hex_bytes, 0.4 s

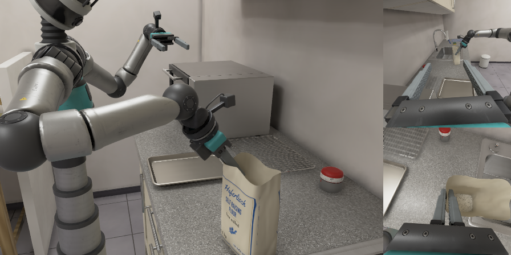R 103 339 629, 55 79 27, 44 0 -90, 6. L -58 117 1122, 45 17 -88, -89 1 -45, 80. Camera 496, 0 35 94, 100 0 0

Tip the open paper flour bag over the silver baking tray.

8117F87F4800800800F58800800800800800800000
